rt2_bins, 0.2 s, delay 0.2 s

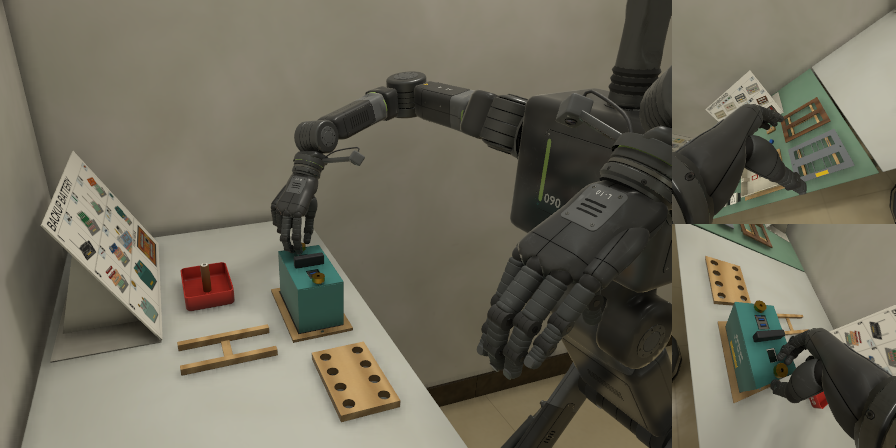R 396 -372 123, 0 -1 -100, 77 63 -1, 32, tips 15 24 125, 24 70 125, 7 71 125, -10 40 66, -21 39 60. L 417 281 340, 0 0 -100, -100 0 0, 96, tips 15 12 123, 21 -106 124, 4 -106 125, -13 -107 122, -28 -104 102. Base. Camera 751 561 627, -38 -82 -42, -91 42 0

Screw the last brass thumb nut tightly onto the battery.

0 128 128 128 127 129 206 170 128 128 128 128 128 128 128 128 128 128 128 128 128 128 128 128 128 128 128 128 128 0 128 128 128 128 128 128 128 128 128 128 128 128 128 128 128 128 128 128
